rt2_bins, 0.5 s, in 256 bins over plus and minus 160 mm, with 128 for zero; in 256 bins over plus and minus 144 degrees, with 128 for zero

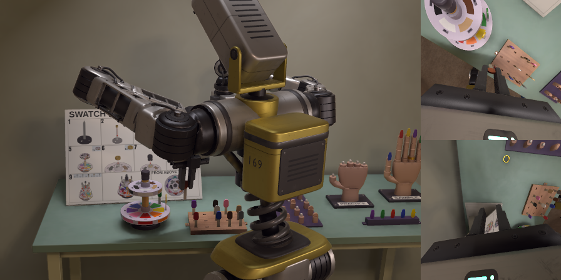R 499 -260 232, 0 0 -100, -98 20 0, 24. L 318 10 150, 17 -3 -98, -15 -99 0, 16. Base. Camera -931 851 774, 76 -57 -31, -59 -81 3

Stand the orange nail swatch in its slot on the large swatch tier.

0 128 128 128 128 128 128 200 160 169 95 128 128 147 223 128 128 128
